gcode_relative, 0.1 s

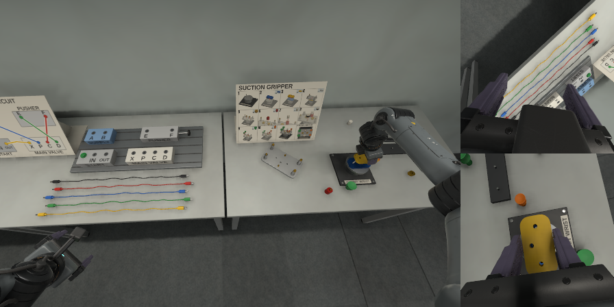R 465 -689 132, -9 -50 -86, -98 18 0, 50. L 348 423 243, 41 24 -88, 73 49 47, 94. Base. Camera 224 -15 850, 47 -11 -87, -22 -98 0

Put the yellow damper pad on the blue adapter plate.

T1 G91 G1 X0.2 Y1.1 Z-2.1 A0.0 B0.0 C0.0 S39.6
